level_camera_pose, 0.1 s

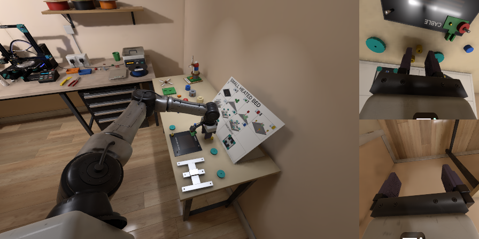R 218 525 -141, 0 100 0, -30 0 95, 94. L 156 617 503, 0 100 0, -26 0 97, 32. Base. Head 73 45. Camera 1462, 0 70 71, 100 0 0
R554631215500600500470500595094 L539654376500600500474500597032 B500500500 E500500

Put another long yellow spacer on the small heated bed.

L539656376500600500474500597032
